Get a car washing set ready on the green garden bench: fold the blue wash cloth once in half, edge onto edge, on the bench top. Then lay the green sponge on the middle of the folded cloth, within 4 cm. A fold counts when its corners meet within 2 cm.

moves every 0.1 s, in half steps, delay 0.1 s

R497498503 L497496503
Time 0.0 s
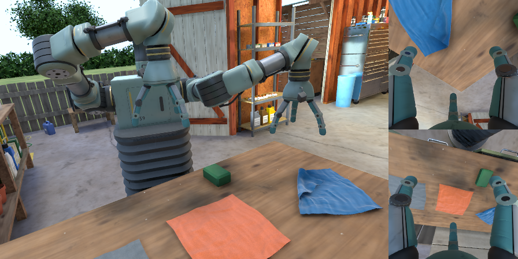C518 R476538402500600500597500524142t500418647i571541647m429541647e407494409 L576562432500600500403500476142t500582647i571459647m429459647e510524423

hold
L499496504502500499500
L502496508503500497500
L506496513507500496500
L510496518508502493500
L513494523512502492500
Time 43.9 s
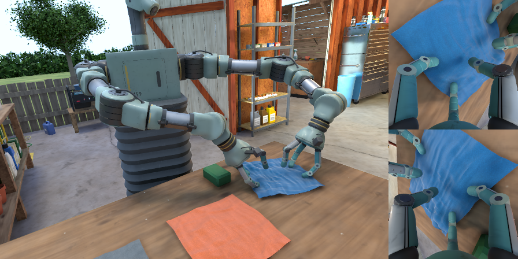C518 R541598422558581512421559482065t500459646i536518646m464518646e440531412 L576598429451587488415450481066t500542646i536481646m464481646e586521499

Ri500505501m500505501 Lm500497502
Rm500506501 Li501497501m500496502
R499510502i500506501m499507501 Lm500495502
Rt500504500i496502501m504503501 Lt500496500i497500501m504499501
Ri496501501m505501501 Lt500495500i496501500m505500500
R496512501t500504500i496500501 L497510503i495501500m505501500
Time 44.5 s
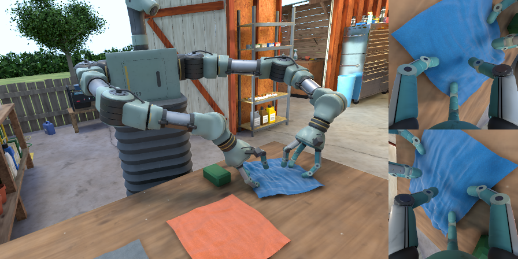C518 R542598422558581512421559482064t500460646i536518646m465517646e440531413 L576598429451587489415450481065t500541646i535481646m464482646e585521498

Rt500504501i495500501m505501501 L499510502t500495500i495501500m505500500
R494512502t500504501i495501501m505501501 Lt500495500i495500501m505500501
R494510502t500505500i495501501m505501501 L499508504
R494510502t500506500i495501501m505501501 L499508504t500496500i495499501m505499501
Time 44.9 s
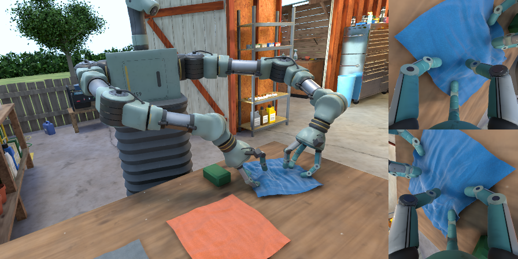C518 R541599421558581512421559482053t500465647i532514646m470513646e440531413 L576599429451587489416450481053t500535646i531485646m468486646e585521498

R494510502t500506500i495502501m505501501 L499508504t500496500i495500500m505499500
R494510502t500506500i495502501m505501501 L502508506t500496500i495500500m505499500
R492510502t500506500i494502501m505501501 Lt500496500i495499500m505499500
Rt500506500i494502501m505501501 L502508506t500496500i496499501m504499501
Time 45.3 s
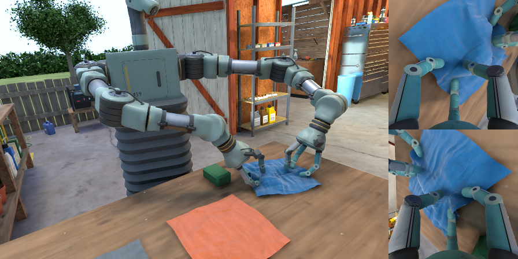C518 R541599421558581512421559482041t500472647i528511646m475510646e439532412 L577599429451586489416450481044t500530646i527488646m472488646e585521498

R492508502t500506500i494502501m506502501 Lt500496500i496499501m504498501
R492508502t500506500i494502501m506502501 L501506504t500496500i496499501m504498501
Rt500506500i494502501m506501501 L501506504t500496500i495499501m505498501
R494508502t500506500i494502501m505501501 L501506504t500496500i495499501m505498501
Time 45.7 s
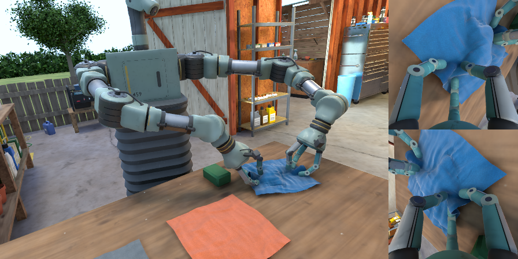C518 R540600421558581512421559482027t500479647i523507646m481507646e439532412 L577599429451586489416450481034t500525646i524490646m476491646e585522498

R494508502t500506500i494502501m505501501 L501506504t500496500i495499501m505498501
R492508502t500506500i494502501m505501501 L501506504t500496500i495499501m505498501
Rt500506500i494502501m505501501 L501506504t500496501i495499501m505498501
R492506502t500506500i494502501m505501501 L501506504t500496501i495499501m505498501
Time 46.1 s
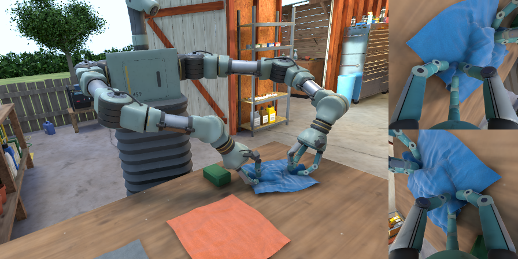C518 R540600421558581512421559482014t500486647i517504646m487504646e438532412 L578600429451586489416450481024t500520646i519493646m481493646e585522498

R492506500t500506499i494502500m505501500 L501506504t500495500i495499501m505499501
Rt500507499i494502500m506501500 L501506504t500494500i495499501m505499501
R494508500t500504499i495501501m506500500 L501506504t500494499i494499500m505499500
R491508498t500503499i495501501m502503500 L501506504t500494499i494499500m505499500
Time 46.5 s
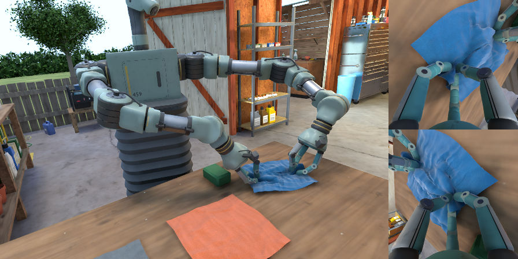C518 R540600421558581513422559482005t500490648i511503646m490502647e438532412 L578600429451586489416449481013t500514647i513496646m485496646e585522498

Rt500503498i494500500 L501506504t500494500i495499501m505499501
R492510500i493500500 L503506503t500495500i496499501
R492510500t500510496i492500497m509499497 Lt500493500i495500501m505499501
Rt500519490i482494488m519493489 L504508505t500498498i499497500m506500500
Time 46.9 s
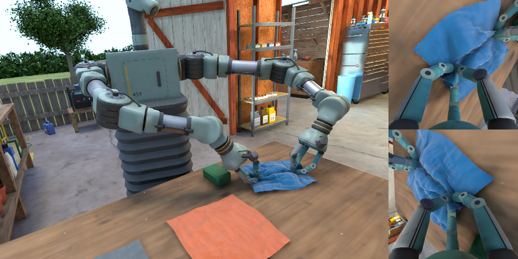C518 R539601421558580513422559482004t500489649i509501647m490501647e437532411 L579600429451586489416449481004t500511648i509498647m490498646e585522498

Rt500527484i473489479m528488480 Lm506500500
R494510500t500529482i470487476m530486477 Lm507500499
Rm529486477 Lt500491496i493500497m508500497
Rt500528482 Lt500481491i482507490m518505489
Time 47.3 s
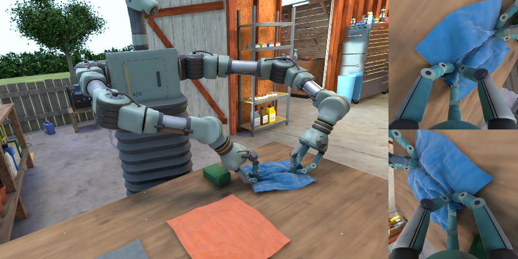C518 R539601421558580512422560482002t500490648i509501647m492501646e437533411 L579600430450586489416449481004t500513648i509499646m491500647e585522498

Lt500473485i473512481m527510479
Lt500471483i471513478m530512476
hold
R494506502 L499504502
R494494502 L498492501
R494480502 L496478501
R494468500 L494464500t500473483
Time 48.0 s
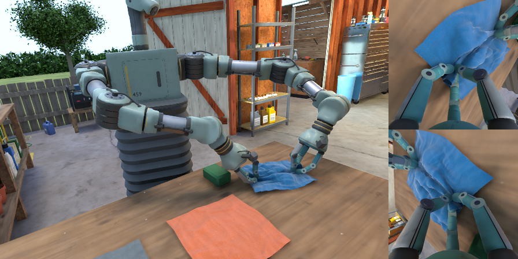C518 R539601421558580513422559482002t500490648i509501647m493502646e437533411 L579600430450586489416449481001t500510648i507498646m492499647e585522498

R494458500 L492456500
R492464502 L490462503
L493476504
hold
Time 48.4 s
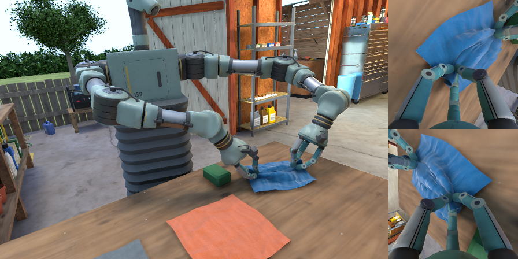C518 R539596421558581513421559482001t500490648i509501647m493502646e436529410 L578595429451586489416450481001t500510648i507498646m492499647e586520500

hold
hold
hold
hold
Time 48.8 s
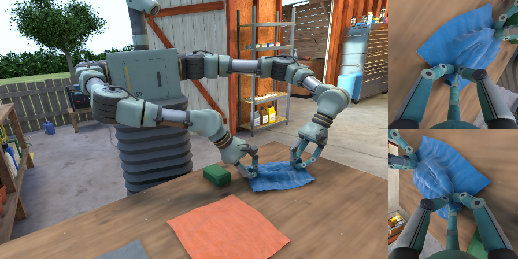C518 R539595421557581513421559482001t500490648i509501647m493502646e436528410 L578595429451586489416450481001t500510648i507497646m492499647e586520500

hold
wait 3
R496480493 L498480494
R498462486 L499462484
R501440475 L500440473499502498500
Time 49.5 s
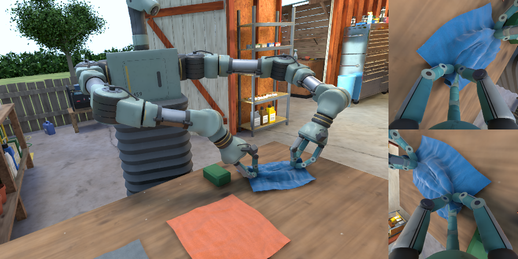C518 R539595420557581513421559482001t500490648i509501647m493502646e436528410 L578594429451586489416450481001t500510648i507497646m492499647e586520500

R503428468 L502428466
R504418463 L502422464
R504418463 L504422463
R505426469 L503430468
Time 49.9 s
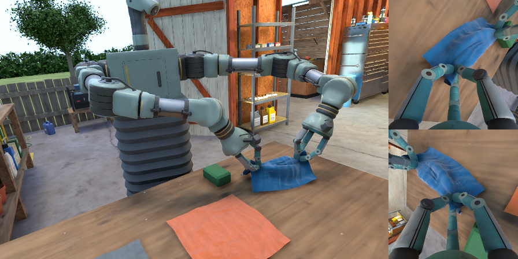C518 R539584415557581513421559482001t500490648i509501647m493502646e436523409 L579584424451587489415450482001t500510648i507497646m492499647e586517497

R503442476 L501442475
R502460485500502500500 L500460485
hold
hold
